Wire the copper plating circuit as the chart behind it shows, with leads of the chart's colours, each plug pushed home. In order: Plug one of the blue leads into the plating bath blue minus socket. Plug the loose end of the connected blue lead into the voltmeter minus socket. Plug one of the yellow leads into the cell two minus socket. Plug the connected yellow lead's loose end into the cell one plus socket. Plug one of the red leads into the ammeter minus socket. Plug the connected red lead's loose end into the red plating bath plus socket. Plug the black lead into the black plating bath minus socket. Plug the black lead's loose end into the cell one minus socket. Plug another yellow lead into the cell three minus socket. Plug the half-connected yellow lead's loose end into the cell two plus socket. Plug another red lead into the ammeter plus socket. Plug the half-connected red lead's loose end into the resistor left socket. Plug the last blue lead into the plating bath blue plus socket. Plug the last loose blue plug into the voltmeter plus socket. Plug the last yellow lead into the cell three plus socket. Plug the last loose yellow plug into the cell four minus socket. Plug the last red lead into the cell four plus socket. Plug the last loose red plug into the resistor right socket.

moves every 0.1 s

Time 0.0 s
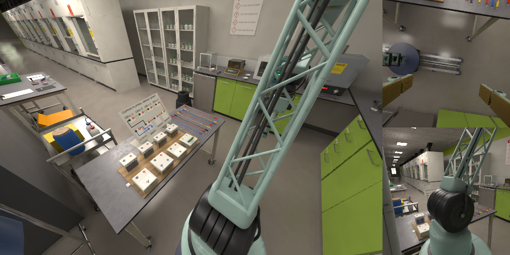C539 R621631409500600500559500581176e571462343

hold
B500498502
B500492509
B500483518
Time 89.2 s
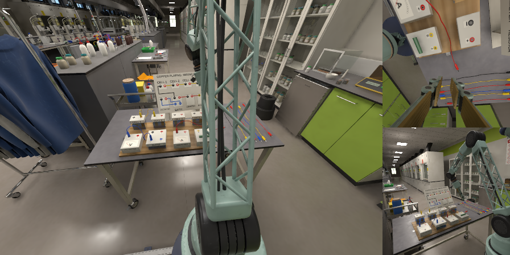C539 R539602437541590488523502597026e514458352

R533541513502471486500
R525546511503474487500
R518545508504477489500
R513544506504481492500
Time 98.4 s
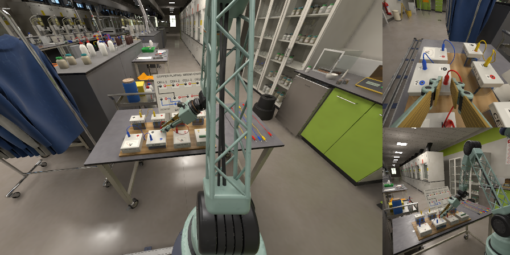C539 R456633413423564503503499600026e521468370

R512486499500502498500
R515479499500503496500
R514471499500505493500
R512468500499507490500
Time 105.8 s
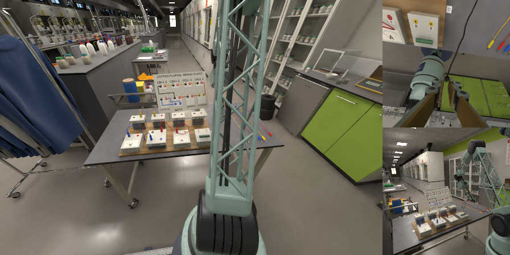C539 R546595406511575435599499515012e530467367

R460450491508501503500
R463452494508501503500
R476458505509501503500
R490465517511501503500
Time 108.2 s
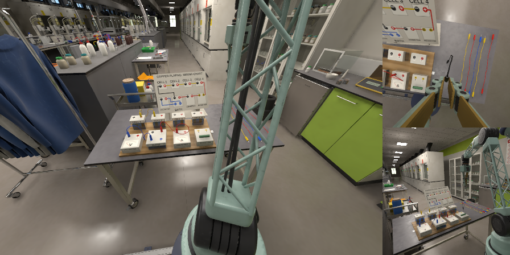C539 R561559453500600500599500515012e536453340

R498458498
R495445497499500500500
R490433494497499500500
R486429492496497500500
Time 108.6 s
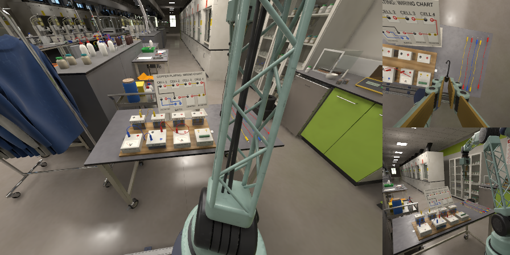C539 R559538452500600500599500516012e534451337

R482432489495496499500
R477438487494496499500
R472454484493495499500
R468469482492494500500
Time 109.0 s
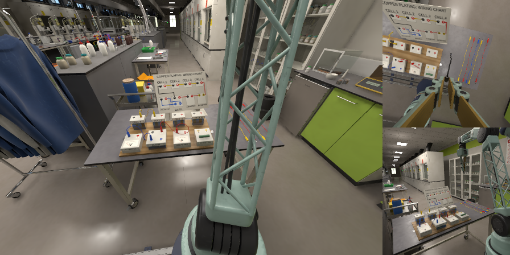C539 R548511445503600493597498523012e530451337

R463485481492492500500
R458496481493491499500
R452501480494490499500
R447501480494489499500
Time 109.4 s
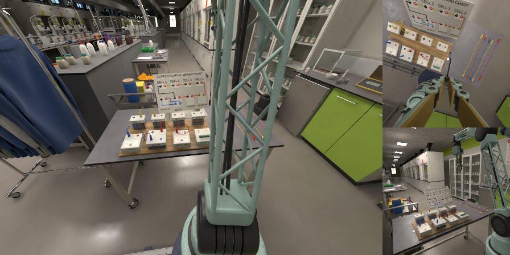C539 R529508437508599486593498536012e523450334

R443500480495488500500
R440500482496488501500
R438500483498487501500
R437501487499486502500
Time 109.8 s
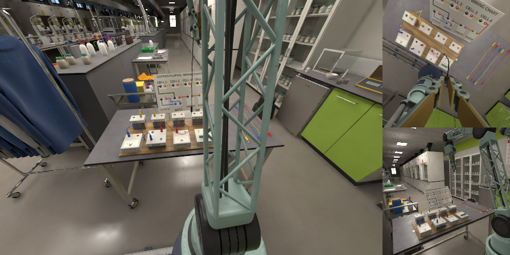C539 R504508429513598484584497554012e514448329

R436500489500486503500
R436500492501486504500
R435500494502486505500
R434501497503486507500
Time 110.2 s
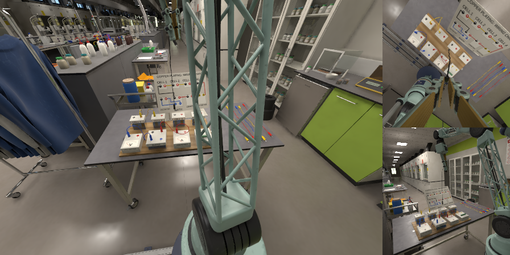C539 R477508426514598489571498570012e506448326

R434501498504486508500
R434500499504485508500
R433500500504485508500
R433501500504485508500
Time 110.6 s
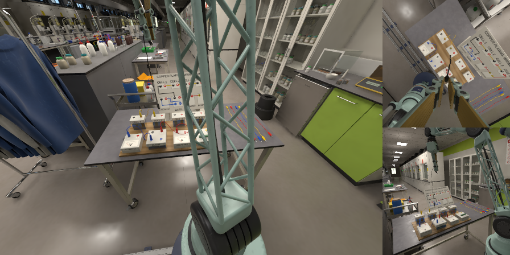C539 R449508425508600496554499584012e498449326

R433501500504485509500
R433500501503485509500
R433500503503485509500
R433501503502485509500
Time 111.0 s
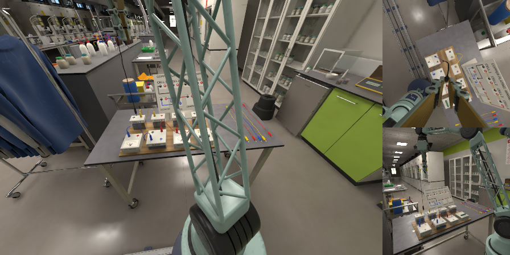C539 R424508425500600501537499593012e488452329

R433501504502485509500
R434501505502485509500
R436501506501486509500
R440502506501486509500
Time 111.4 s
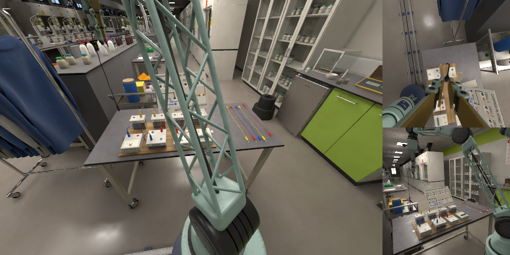C539 R397508426491600502517500599012e475458337

R444510507501487508500
R449520506501489508500
R455535506500490507500
R460547507500491506500
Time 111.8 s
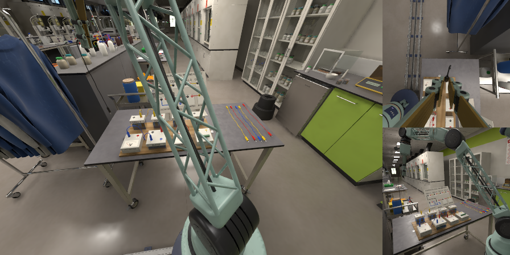C539 R373519429482598499498500600012e465465343

R465556507500492506500
R471559505501494505500
R477557504501495505500
R482552504501496504500
